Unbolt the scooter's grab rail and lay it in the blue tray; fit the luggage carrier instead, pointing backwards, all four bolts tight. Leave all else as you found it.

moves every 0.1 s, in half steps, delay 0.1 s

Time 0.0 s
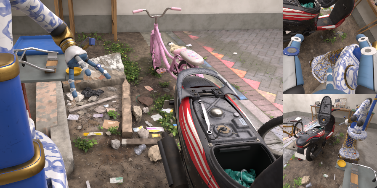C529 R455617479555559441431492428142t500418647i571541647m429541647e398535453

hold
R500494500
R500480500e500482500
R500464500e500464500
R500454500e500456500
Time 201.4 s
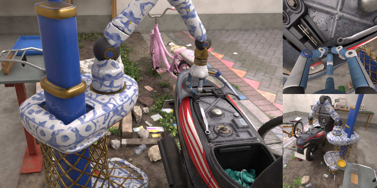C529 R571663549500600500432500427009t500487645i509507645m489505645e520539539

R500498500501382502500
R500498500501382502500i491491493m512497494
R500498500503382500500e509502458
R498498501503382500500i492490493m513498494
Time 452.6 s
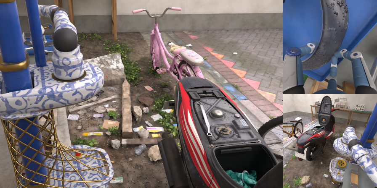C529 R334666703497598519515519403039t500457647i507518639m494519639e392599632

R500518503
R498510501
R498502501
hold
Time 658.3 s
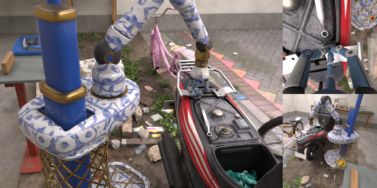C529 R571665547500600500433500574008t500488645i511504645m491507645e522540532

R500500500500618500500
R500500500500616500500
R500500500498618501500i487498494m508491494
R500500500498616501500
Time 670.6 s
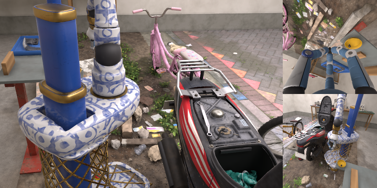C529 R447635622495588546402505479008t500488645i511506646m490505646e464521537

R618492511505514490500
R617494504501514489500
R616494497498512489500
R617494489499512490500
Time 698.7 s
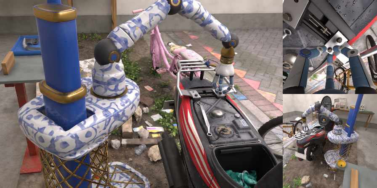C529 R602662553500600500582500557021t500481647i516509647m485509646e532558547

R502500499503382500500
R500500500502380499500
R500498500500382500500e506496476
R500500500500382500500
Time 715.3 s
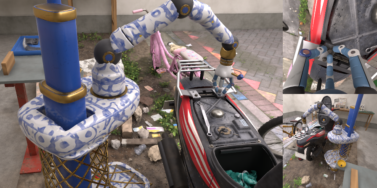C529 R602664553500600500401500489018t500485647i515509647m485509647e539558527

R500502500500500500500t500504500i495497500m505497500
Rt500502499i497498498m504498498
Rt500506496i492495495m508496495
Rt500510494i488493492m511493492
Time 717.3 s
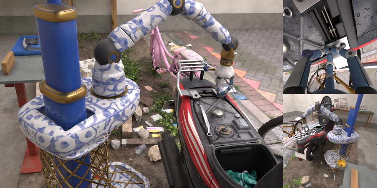C529 R602664553500600500585500553007t500488646i509506645m490506645e533560549

R498502501500618500500
R498502501500618500500
R498502501500620500500
R498502501498620501500e490520535
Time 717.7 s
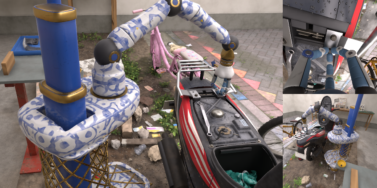C529 R602664553500600500594500467008t500488646i509507645m490506646e531563554

R498502501498618501500i492494495m509491493
R498502501499618498500
R498502501499620498500
R498502501500618500500
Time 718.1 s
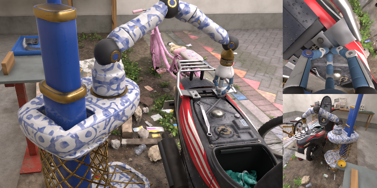C529 R602664553500600500533500406008t500488646i510507645m490505645e529567561

R500502500500620500500
R500502500498620501500e494528526
R501502502498618501500
R500502500497612500500
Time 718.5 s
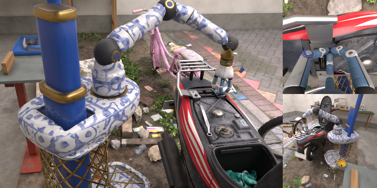C529 R602664553500600500447500415007t500489646i510506645m490505645e528572566

R500502500499574498500
R500502500500528500500
Ri491493495m508493495
hold
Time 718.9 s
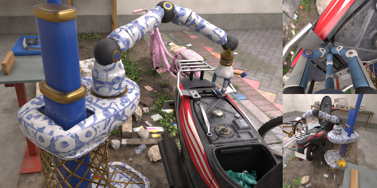C529 R602664553500600500416500446009t500488646i511507646m490505646e528573567

Rt500507497i492495496m507494496
Rt500503499i497498499m503498499
Rt500499500i501500500m499500500
Ri501501500m499500500
Rt500498500i502501500m498501500
Rt500497500i502501500m498501499
Rt500497500i502501500
Rt500497500i502501500
R500502500500494500500t500497500i502502500
R500498500500456500500t500497501i502502500
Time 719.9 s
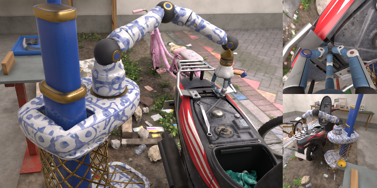C529 R602665553500600500416500446013t500486645i513508645m487506645e528573567

R500492500500410500500
R500488500500386500500t500499501i501500501
R500488500500382500500m499501501e503478482
R500492500501380502500t500499500m498502501e504482480
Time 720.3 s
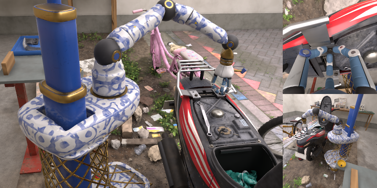C529 R602663553500600500479500402017t500483646i515509646m487507645e528568563

R500498500501382502500t500499501i501500501m497502502
R502498499502380499500
R499500498500382500500
R499498498501382502500t500499500m499501500
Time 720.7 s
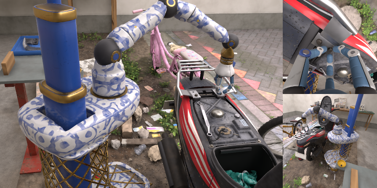C529 R602662553501600500554500416020t500482647i516509647m485508646e530564558

R501498502501380502500
R500500500500380500500
R500500500502380499500e506488476
R500498500501380502500
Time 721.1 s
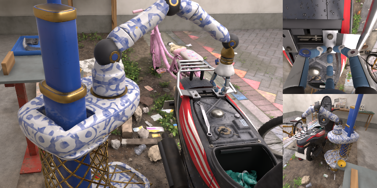C529 R602662553500600500599500490021t500481647i516509647m484509646e531560552

R500498500501382502500
R500500500500380500500
R499500498500382500500
R500498500501382502500
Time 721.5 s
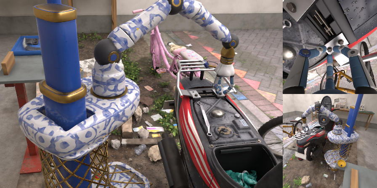C529 R602662553500600500562500579021t500481647i516509647m484509646e533558545

R500498500501382502500
R500500500502382499500
R500500500502382499500
R500500500500382500500
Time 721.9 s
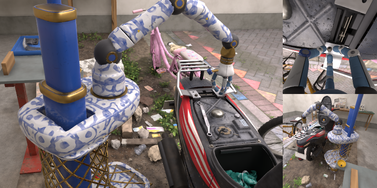C529 R602662553500600500489500599021t500481647i516509647m484509646e535557538

R500500500500380500500e509500474
R500500500501382502500
R500502500501382502500
R499504498502382499500
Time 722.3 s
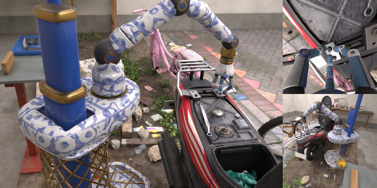C529 R602663553500600500410500543021t500481647i516509647m484509646e537557531

R497506500502386499500
R500508500500424500500
R501508502500472500500t500502500i498499500m501499500
R500506500t500505500i496497500m504498500
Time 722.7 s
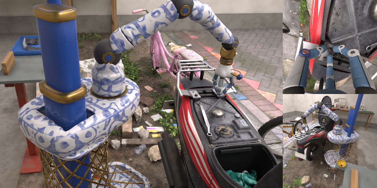C529 R602664553500600500401500488020t500483646i516509647m484509646e539558527

Ri496497500
Rt500504500i496497500m504498500
Rt500501500i496497500m504498500
Rt500503498i495497497m504498498
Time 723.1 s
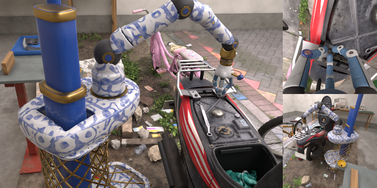C529 R602664553500600500401500488012t500486647i512507647m488507647e539558527

Rt500507496i491495494m508495495
Rt500511494i487493492m512493492
R498500501500506500500t500510495i488493493
R498500501500544500500t500509496m510493494
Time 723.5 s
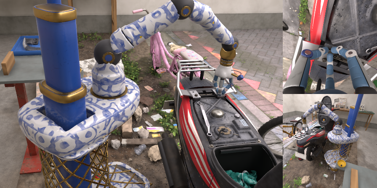C529 R602665553500600500401500490008t500488645i510506645m490506645e539558527

R500500500500588500500m510494494
R500500500500608500500e490496535
R500500500500610500500
R500500500498614501500
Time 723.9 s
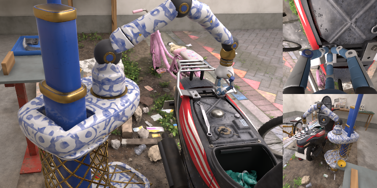C529 R602664553501600500426500567008t500488645i510506645m490506645e537557533

R500500500498614501500
R500500500498612501500
R498500501500614500500
R500500500500612500500
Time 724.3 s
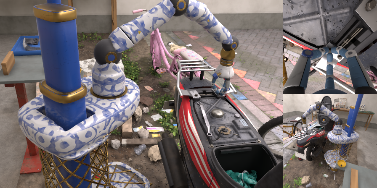C529 R602664553500600500502500600008t500488645i510506645m490506645e536558540

R500500500500614500500
R500500500498612501500
R498500501498612501500e489510536
R498500501500614500500
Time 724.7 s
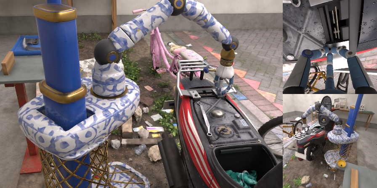C529 R602664553500600500569500572008t500488645i510506645m490506645e534560546

R500500500499612498500
R500500500500612500500
R500502500500614500500
R500502500500612500500
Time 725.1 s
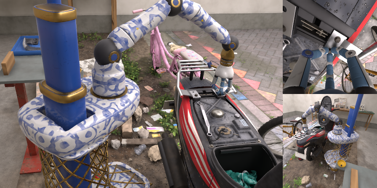C529 R602664553500600500600500495008t500488645i511505645m490507645e532562552

R498502501497612500500
R498502501497612500500i488496494m508491494
R499502498500612500500i487498494m508489494e491520532
R499502498500614500500m508487493
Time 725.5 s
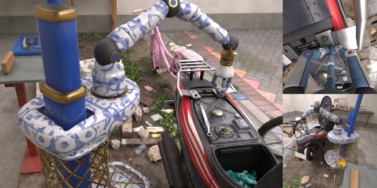C529 R602664553500600501554500416008t500489645i512502645m492509645e530565558

R500502500497614500500
R500502500499612498500i485502494m505487494
R499502498500608500500i485504494m504484494
R499502498500570500500i485506495m503482494
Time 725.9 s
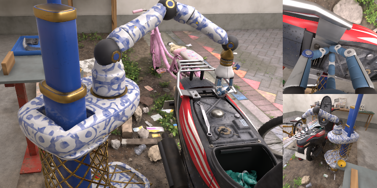C529 R603665553500600501485501401008t500489645i512499645m494512644e529569563

R499500498498528501500i485509495m502481494
hold
Rt501506497
Rt501505498i488505496m507491495
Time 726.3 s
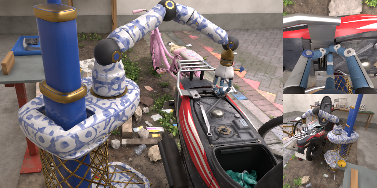C529 R602665553500600500473500404008t500490645i512498645m490507645e529570564

Rt500502499i496501498m502496498
Rt500499500i501500500m499500500
Ri501501500m499501500
Rt500498500i501502500m498501500
Rt500498500i502503500m498501500
Rt500497500i502503500m497501500
Rt500497500i502503500m498501500
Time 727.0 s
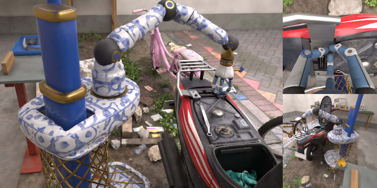C529 R602665553500600500473500404014t500486645i515500644m487508645e529570564

Rt500497500
hold
hold
R500494500
R500488500
